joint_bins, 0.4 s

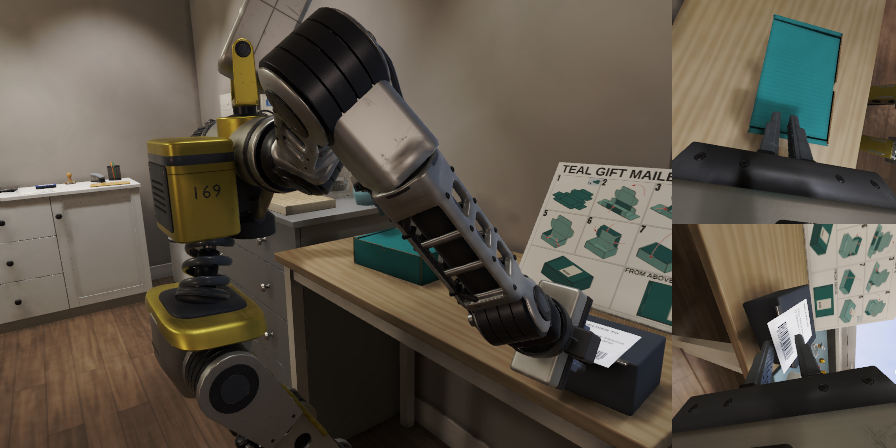R joints 54 125 -108 115 -134 -24 -59, 268 -517 81, 84 10 -53, 52 5 85, 30. L joints 101 51 -108 96 -59 57 -51, 480 150 136, 5 -53 -85, -100 -9 0, 12. Torso joints 357. Base. Camera -278 -805 386, 52 83 -23, 84 -54 -4

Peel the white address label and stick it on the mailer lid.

122 132 135 131 127 127 133 0 128 128 128 128 128 128 128 28 128 128 128 128
